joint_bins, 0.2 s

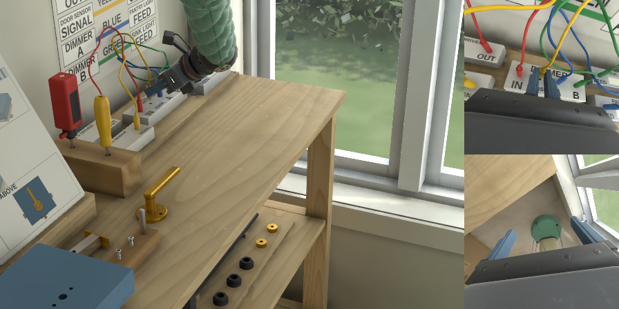R joints 127 18 -143 120 109 -42 76, 637 -68 341, 0 0 -100, 0 -100 0, 110. L joints 80 29 -125 78 16 -53 -61, 987 255 78, 79 23 -57, 29 -96 1, 11. Torso joints 883. Camera -252 1356 795, 59 -65 -48, -75 -66 -2

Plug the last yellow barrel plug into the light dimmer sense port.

128 128 128 128 128 128 128 255 128 128 128 128 128 128 128 0 128
